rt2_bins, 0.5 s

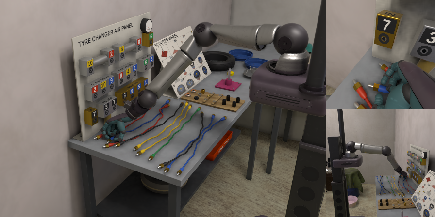R 667 267 802, -2 47 -88, 100 5 0, 11, tips 18 28 106, 18 66 108, 6 43 75, -10 40 66, -21 39 60. Base. Camera -173 1310 1616, 44 -78 -45, -87 -50 1

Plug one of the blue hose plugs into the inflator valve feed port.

0 128 128 127 128 128 128 226 128 128 128 128 128 128 128 128 128 128 128 128 128 128 128 128 128 128
